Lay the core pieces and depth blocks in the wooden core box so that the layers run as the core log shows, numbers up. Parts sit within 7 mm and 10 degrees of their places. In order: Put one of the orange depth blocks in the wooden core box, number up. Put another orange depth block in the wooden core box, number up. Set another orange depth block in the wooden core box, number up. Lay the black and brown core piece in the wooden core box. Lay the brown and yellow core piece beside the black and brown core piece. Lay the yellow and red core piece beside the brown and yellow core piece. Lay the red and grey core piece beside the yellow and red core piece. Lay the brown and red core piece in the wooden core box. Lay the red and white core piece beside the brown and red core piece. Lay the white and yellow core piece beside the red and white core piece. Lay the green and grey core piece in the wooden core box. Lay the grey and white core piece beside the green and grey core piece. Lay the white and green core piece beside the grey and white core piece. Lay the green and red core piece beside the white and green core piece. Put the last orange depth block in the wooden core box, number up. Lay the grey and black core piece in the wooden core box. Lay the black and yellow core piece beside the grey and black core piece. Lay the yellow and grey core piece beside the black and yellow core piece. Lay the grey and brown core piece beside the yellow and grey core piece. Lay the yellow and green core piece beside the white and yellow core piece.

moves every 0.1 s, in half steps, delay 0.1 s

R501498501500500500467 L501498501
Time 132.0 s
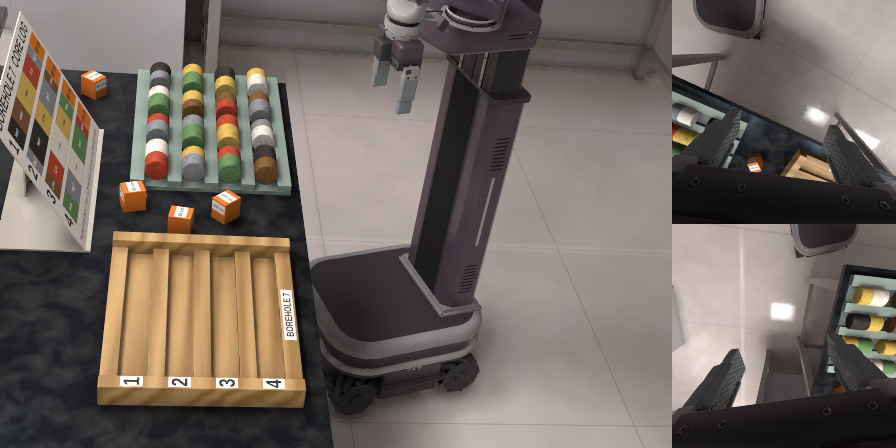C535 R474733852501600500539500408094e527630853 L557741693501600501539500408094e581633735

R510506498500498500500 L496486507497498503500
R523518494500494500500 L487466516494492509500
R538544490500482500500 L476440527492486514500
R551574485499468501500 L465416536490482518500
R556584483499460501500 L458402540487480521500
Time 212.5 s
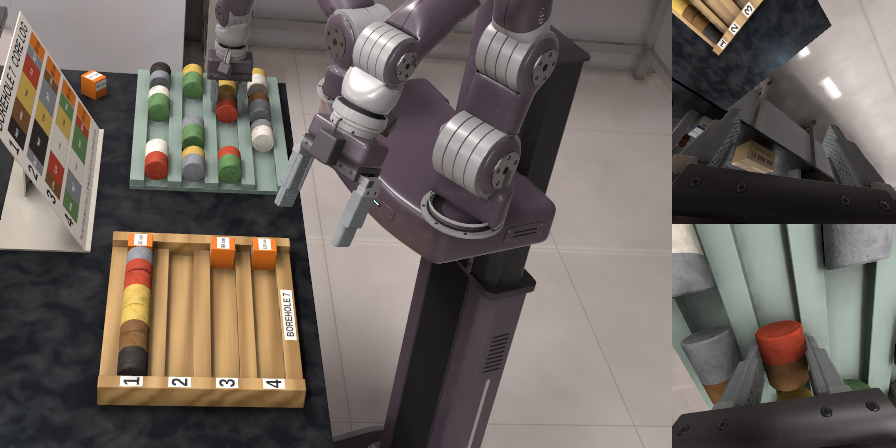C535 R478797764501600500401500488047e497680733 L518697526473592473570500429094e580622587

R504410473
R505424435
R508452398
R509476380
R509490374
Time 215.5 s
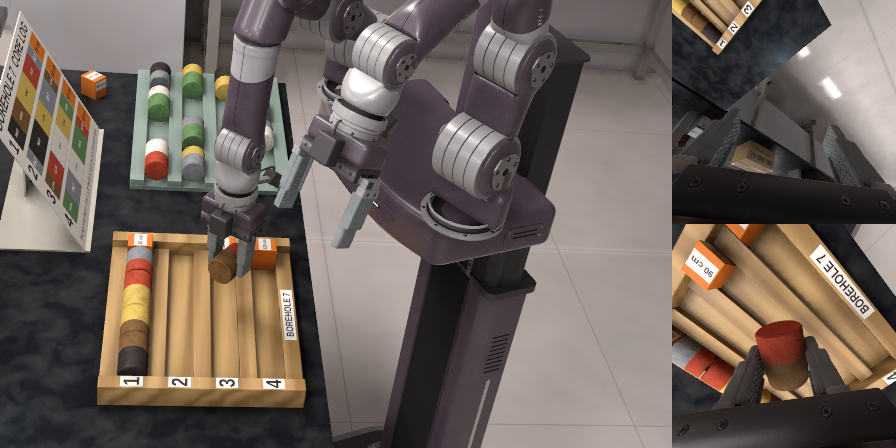C535 R491779600500600501590501457047e502654615 L517697525473592473570500429094e580621587

R510502375499432499500
R510508378497452500500
R508516404497472500500
R505522441497488500500
R503518472497496500500
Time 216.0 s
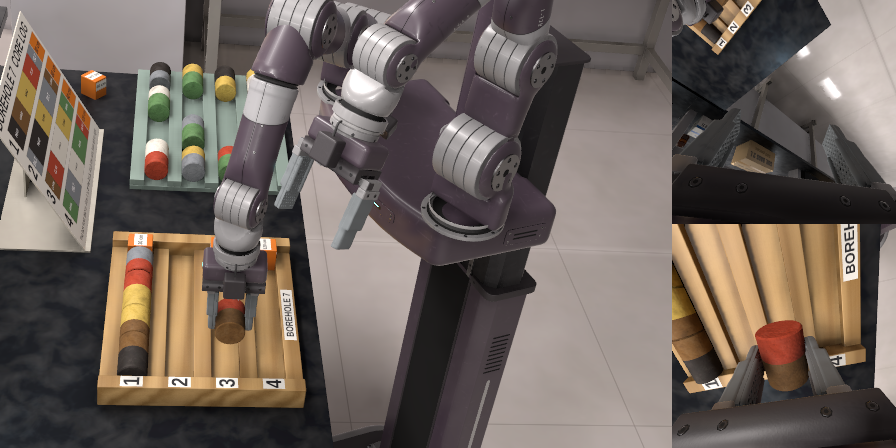C535 R494781568500600502600499509047e509666603 L518698525473592473570500429094e580621587

hold
hold
hold
R500498503
hold
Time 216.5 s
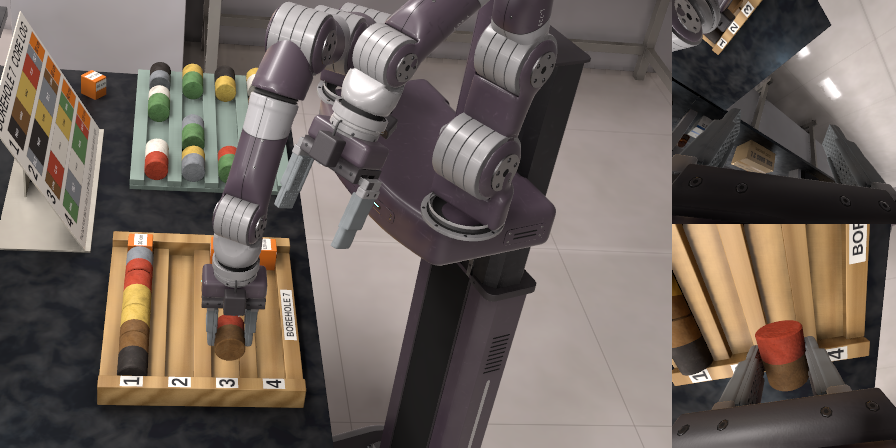C535 R495784564501600501599499511047e509669601 L518697525473592473570500429094e580621587

hold
R500498506
hold
hold
hold
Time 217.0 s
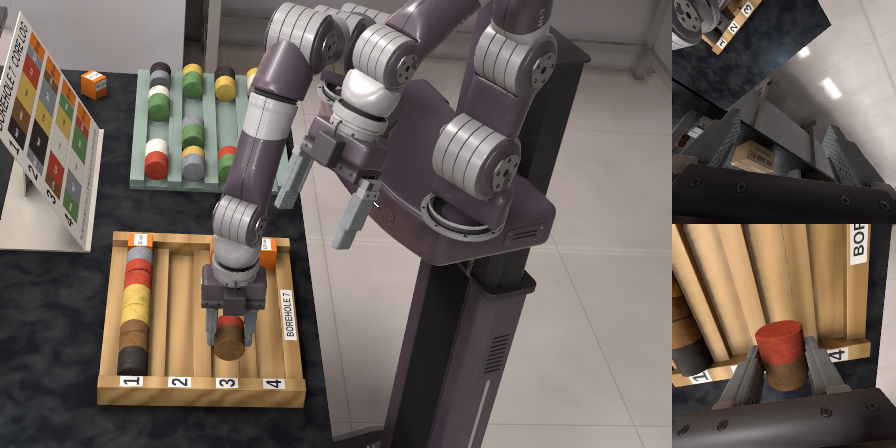C535 R495784564501600501599499511047e509669601 L518698525473592473570500429094e580621587

R500510503499500501500
R499524504
R499538504
R500546503
R501544501
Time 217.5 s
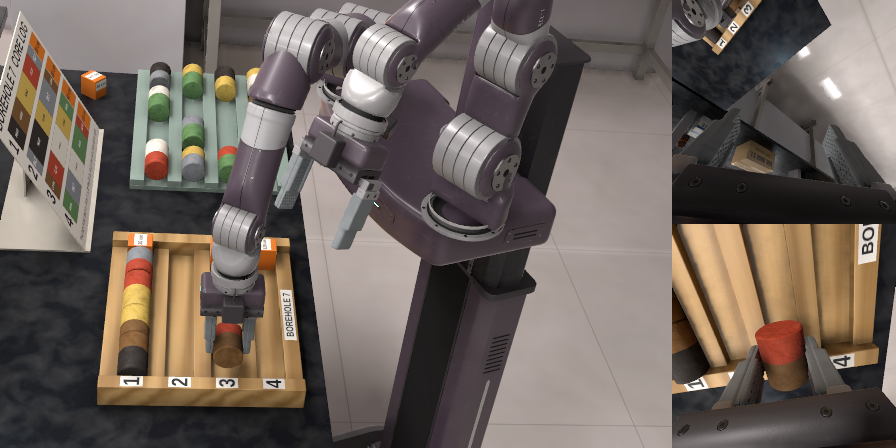C535 R494790564500600501599500511047e509674600 L518698525473592473570500429094e580621587

R501536501
R501522499
R501510496
hold
R501498501
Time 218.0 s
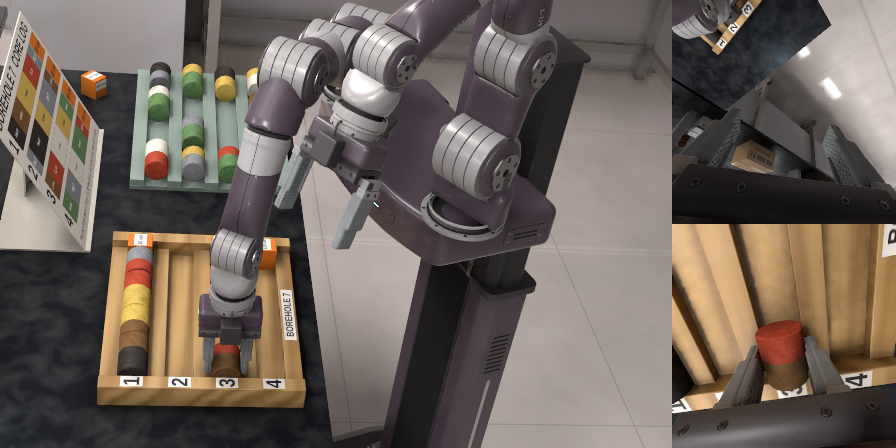C535 R494799563500600501599500511047e508682598 L518698525473592473570500429094e580621587

hold
hold
R501498501500500500515
hold
hold
hold
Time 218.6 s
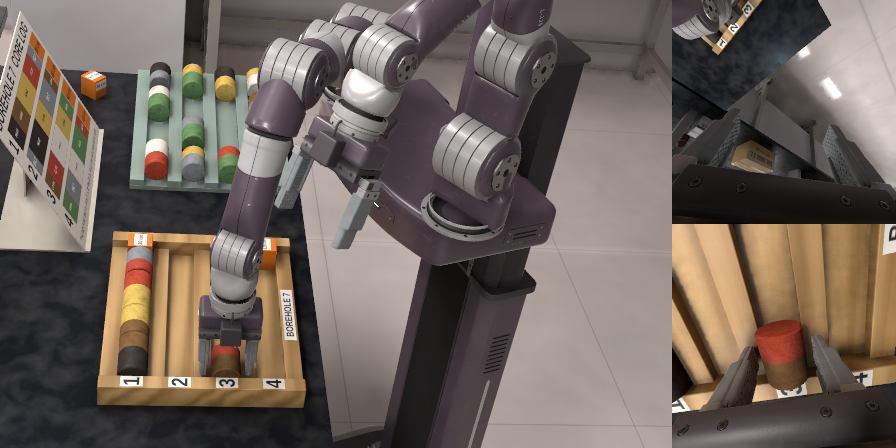C535 R494799563500600501599500511062e508682598 L518698525473592473570500429094e580621587

R500488503
R500468503
R497448517
R490432538
R479438569
